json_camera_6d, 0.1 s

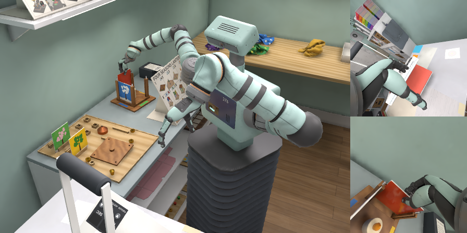R -306 -260 1956, 0 83 56, -77 -36 53, 0, tips 12 35 104, 20 45 105, 5 46 105. L 5 51 873, 0 83 55, 83 -30 46, 81, tips 13 10 103, 18 -89 104, 3 -90 105. Base. Camera 1036, 0 -83 -55
{"right": {"position": [-0.306, -0.260, 1.956], "rotation": [-0.639, 0.428, -0.639, -0.769, -0.355, 0.532], "gripper": 0.000, "thumb": [0.012, 0.035, 0.104], "index": [0.020, 0.045, 0.105], "middle": [0.005, 0.046, 0.105]}, "left": {"position": [0.005, 0.051, 0.873], "rotation": [-0.553, -0.461, 0.694, 0.833, -0.303, 0.463], "gripper": 0.081, "thumb": [0.013, 0.010, 0.103], "index": [0.018, -0.089, 0.104], "middle": [0.003, -0.090, 0.105]}, "base": [0.000, 0.000, 0.000]}

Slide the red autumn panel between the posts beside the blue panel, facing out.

{"right": {"position": [-0.306, -0.243, 1.967], "rotation": [-0.639, 0.428, -0.639, -0.769, -0.355, 0.531], "gripper": 0.000, "thumb": [0.014, 0.044, 0.100], "index": [0.019, 0.039, 0.103], "middle": [0.004, 0.042, 0.102]}, "left": {"position": [0.005, 0.051, 0.873], "rotation": [-0.553, -0.461, 0.694, 0.833, -0.302, 0.463], "gripper": 0.081, "thumb": [0.013, 0.010, 0.103], "index": [0.018, -0.089, 0.104], "middle": [0.003, -0.090, 0.105]}, "base": [0.000, 0.000, 0.000]}
